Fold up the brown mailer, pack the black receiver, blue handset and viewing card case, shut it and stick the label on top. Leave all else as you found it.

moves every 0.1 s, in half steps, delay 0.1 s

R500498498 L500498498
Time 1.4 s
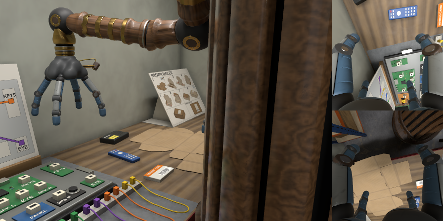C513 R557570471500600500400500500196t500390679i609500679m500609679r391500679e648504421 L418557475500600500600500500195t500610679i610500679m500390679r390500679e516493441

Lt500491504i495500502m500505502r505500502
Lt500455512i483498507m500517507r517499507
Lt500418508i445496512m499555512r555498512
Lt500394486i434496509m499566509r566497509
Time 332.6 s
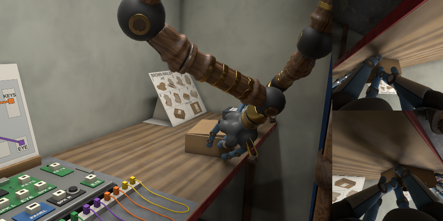C513 R578593559429570487461447425000t500527661i532506689m497532689r476504688e614500475 L544592482465572560446537424000t500473661i532495689m499467690r468497689e483488416

Rm504499499 Lt500499498
R492486497497498490500t500501499m504502500 L494486505496500492500m501502499
R486466499492498478500m504503501 L485470506490500480500t500501500m501501499e444464507
R478454503488500473500m504505501 L478460508489500471500t500499499
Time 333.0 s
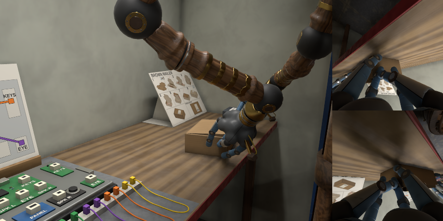C513 R578591560433573485459447426000t500526661i532506689m498531688r476504688e614500475 L543590483468575558448538423000t500473660i532495689m499469688r468497689e481487416

R475454503489500471500m504505501 L474458510489500471500t500499498m500498500
R474456505489500471500 L474460510488498470500m500498500
R471458505488500473500t500500499m504506501 L473462512488498470500
R467458507487498472500 L470464512488500470500t500500499m500497501
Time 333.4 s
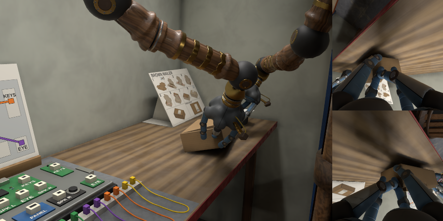C513 R573582561450584479447451431000t500526661i532506689m499531688r476504688e609499474 L538582484486584552457542420000t500473660i532495689m499470687r468497689e464477415

R467462507488498470500m504507502 L469466514488502470500t500499499
R464464510488498470500t500501499m504508502 L465468516488500470500t500500499m501496501
R464466510488498470500m504507502 L463470515488500470500t500499498m501497501
R461468511489500471500m504506501 L465472516488500470500t500500499e448430508
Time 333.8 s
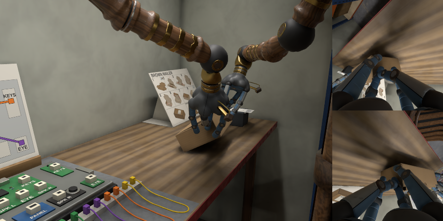C513 R566575564469590470438457435000t500526660i532506689m499531688r476504688e601494481 L532575487505590544466543416000t500474660i532495689m499470688r468497689e450465411

R460472512489500471500m504506502 L464476517488500470500t500498499
R459474514488498470500 L461478518488500470500t500499500m501496501
R459476514488498470500 L459480516488502470500t500499499m500497501
R471482508490500480500t500501499m504503500 L472486513492502478500m501498500
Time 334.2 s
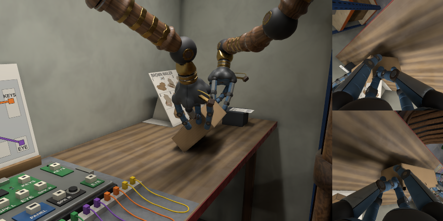C513 R558570567489592462429466438000t500526661i532506689m499532689r476504688e592485492 L524571490524590536475542413000t500474660i532495689m499470688r468497689e439450412

R489490501496500492500t500500499m504501499 L488492509t500500499m501499500
Rt500501499m504502500 Lt500499499m501500500
Rm503505501 Lt500499500
L504496498t500499499m501500500
